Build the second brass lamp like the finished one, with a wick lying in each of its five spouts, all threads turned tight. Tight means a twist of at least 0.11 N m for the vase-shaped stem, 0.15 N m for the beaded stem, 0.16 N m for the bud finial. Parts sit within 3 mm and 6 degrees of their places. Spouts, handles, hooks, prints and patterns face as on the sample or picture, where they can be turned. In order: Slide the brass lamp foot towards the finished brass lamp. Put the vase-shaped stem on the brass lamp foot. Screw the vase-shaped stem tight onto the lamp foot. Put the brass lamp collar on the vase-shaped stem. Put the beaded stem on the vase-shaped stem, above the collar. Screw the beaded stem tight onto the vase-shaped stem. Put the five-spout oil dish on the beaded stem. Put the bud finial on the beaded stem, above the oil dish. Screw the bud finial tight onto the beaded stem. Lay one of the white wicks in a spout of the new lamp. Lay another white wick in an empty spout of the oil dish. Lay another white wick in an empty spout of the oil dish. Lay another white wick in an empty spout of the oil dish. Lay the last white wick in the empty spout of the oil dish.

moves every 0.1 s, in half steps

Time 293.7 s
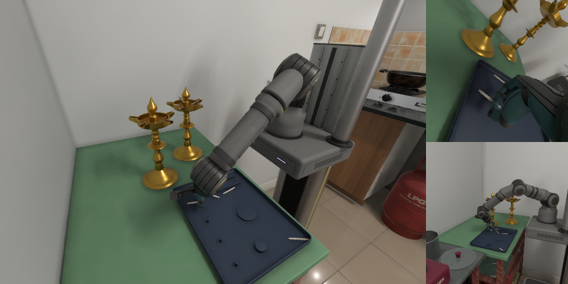C529 R496611360500600499491501600000t515532590i516544592m505537556e552519373

R499488502m500501498
hold
hold
hold
R500470504500494500500
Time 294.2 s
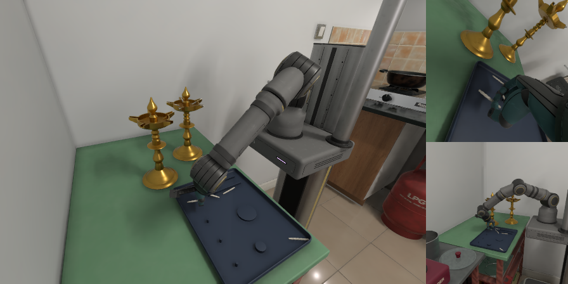C529 R496610360500600500491500600000t515532590i516544592m505538554e553518374

R500438507500486500500
R502400515500476500500
R505382525500468500500
R507372538501464498500
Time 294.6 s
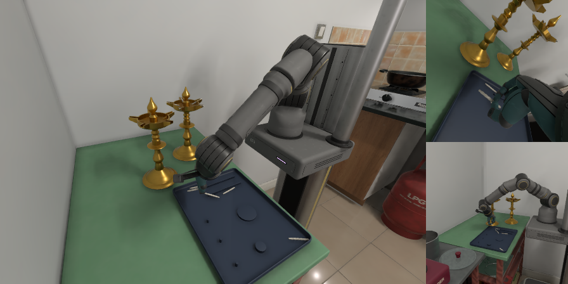C529 R497599361500600499482501598000t515532590i516544592m505538554e557507377

R508370550503460499500
R505374563503458499500
R501380572502458501500
R493386581500458500500
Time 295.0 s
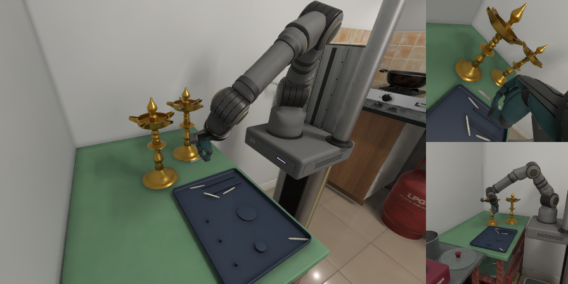C529 R498575371500600500456500590000t515532590i516544592m505538554e565489391

R485392587501460498500
R471400593502462497500
R459408595505466496500
R439418592511476490500
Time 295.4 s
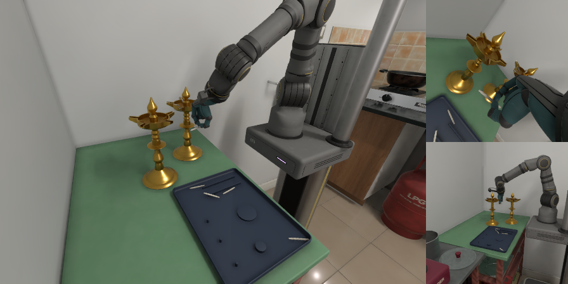C529 R495559384501600500439501579000t515532590i516544592m505538554e569478412

R421430587516488486500
R399446576519496481500
R389464562520500480500
R398488544518500483500
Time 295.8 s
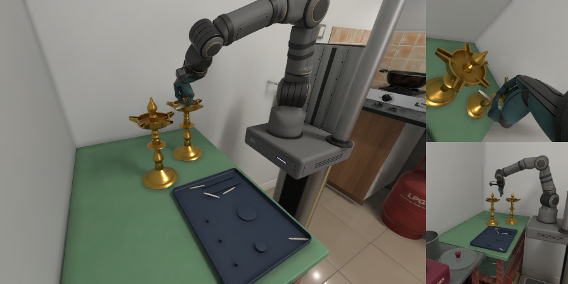C529 R480547400511599510433500574000t515532590i516544592m505538554e563480410

R418508528512500489500
R451514514508498495500
hold
hold
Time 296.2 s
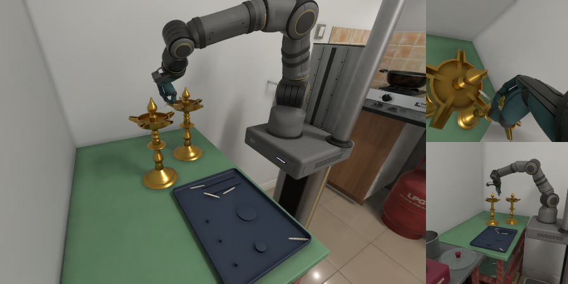C529 R469548404516597516432499574000t515532590i516544592m505538554e555486402

R500500500500500500500
hold
hold
R499500502
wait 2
R499512502
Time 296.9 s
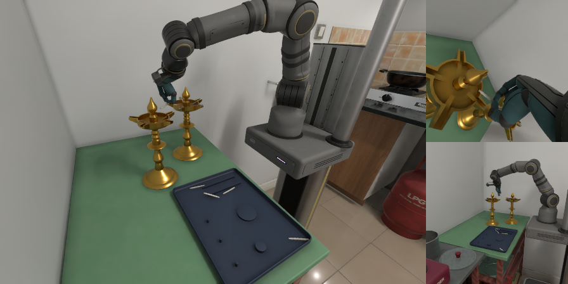C529 R469548404516597516432499574000t515532590i516544592m505538554e555486402

R499526502500502500500
R499534502
R499534502
R500526500
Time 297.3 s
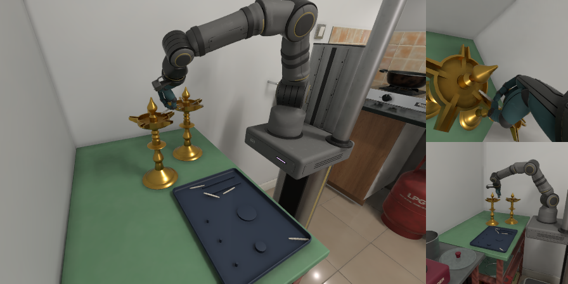C529 R469553404516597516433499574000t515532590i516544592m505538554e554487401

R500520500
hold
hold
hold
hold
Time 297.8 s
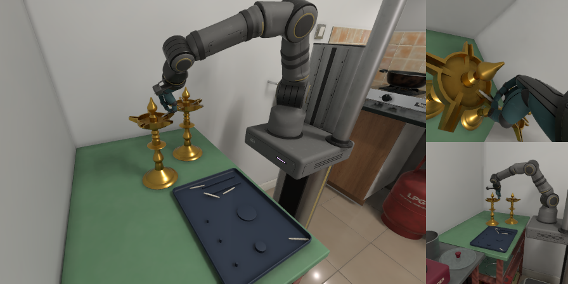C529 R469555404516597516433499574000t515532590i516544592m505538554e554487400

R499500502497500501500t500502499i500498498
Rt501500500i500499500
Rt500499500i500501500
R499498502499500502500t500498500i500502500
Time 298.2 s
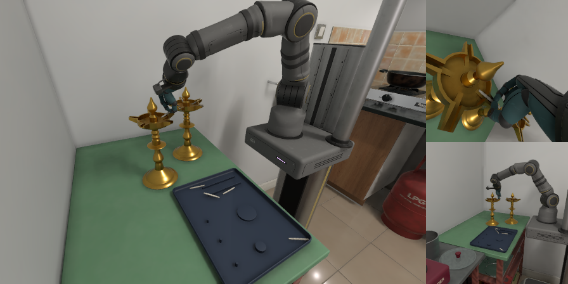C529 R469555404516598515433499574000t515531591i516545592m505538554e554487400

R499496502t500497500i500503500
R497490501498500503500t500496500i500505500m500500501
R498480499t500495500i499507500m500499504
R497468498t500497500m500499506
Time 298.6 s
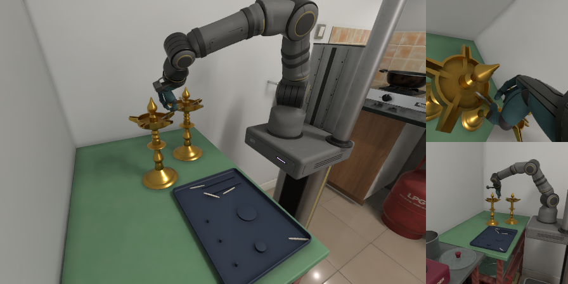C529 R469553404514598514433499574004t515527590i516551592m505537556e554487401

R501458498500504500500m500499506
R507458497500510500500m500500504
R530472493498522503500m500500503
R551492487495532504500
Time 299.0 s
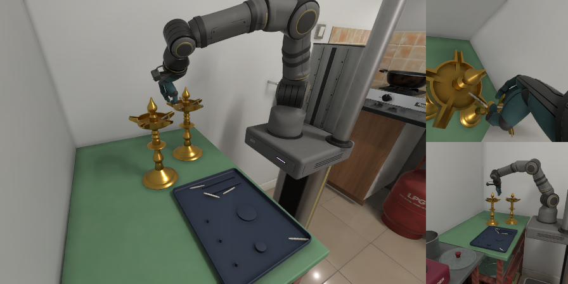C529 R471547403514598512439499579006t515526591i515553592m505536562e555486402

R566514483494540506500
R565530480496544507500
R559540478496546507500
R554544478496546507500
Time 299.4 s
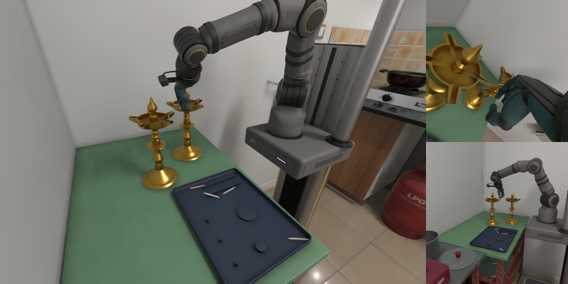C529 R482552399512599506461499592006t515526591i515553592m505536562e560484402

R550546477496546507500
R546548477497546508500
R542550475497546508500
R541552474499546509500
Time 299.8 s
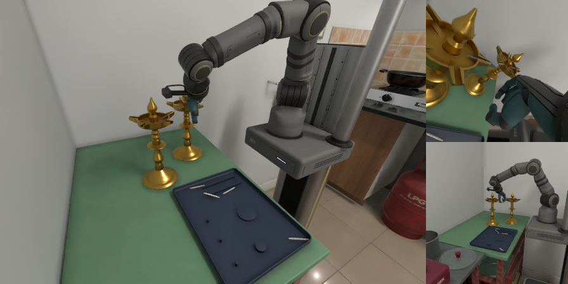C529 R489559395509600502484500599006t515526591i515553592m505536562e560486398

R540554471499546509500
R538556470500546507500
R536562466500546507500
R536568462500544507500
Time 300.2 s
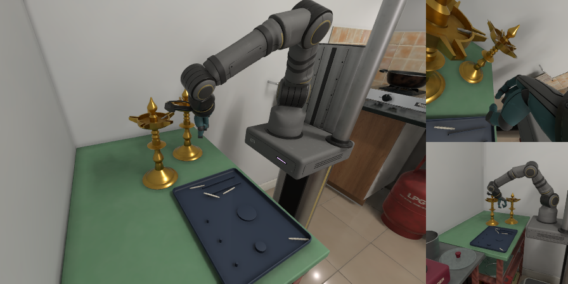C529 R496569390504600500511500599006t515526591i515553592m505536562e560490392

R536578454500536507500
R536588447500528504500
R533600441
R528606437
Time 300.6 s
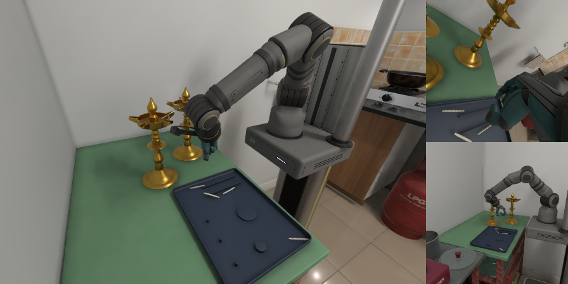C529 R503586380500600500530500595006t515526591i515553592m505536562e558498384

R520610435
R514606438
R507594448
R502576463
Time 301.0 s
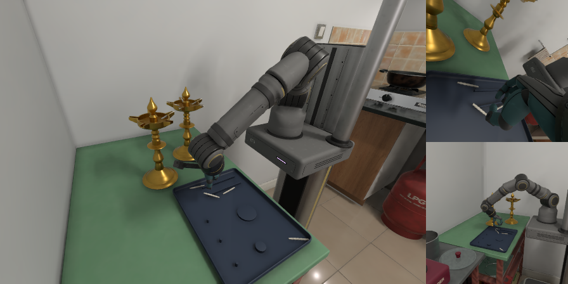C529 R505603370500600500530499595006t515526591i515553592m505536562e556510376

R498546480
R498522492
hold
hold
hold
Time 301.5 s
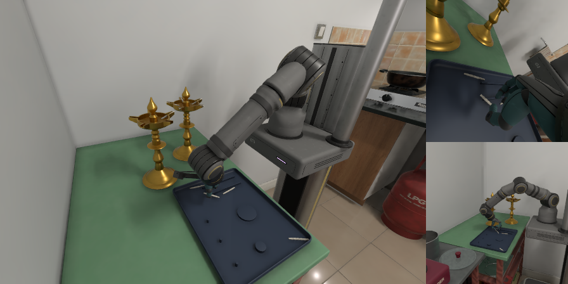C529 R505608368500600500530500595006t515526591i515553592m505536562e554515374

hold
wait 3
R499476502
R499450502
R499416502
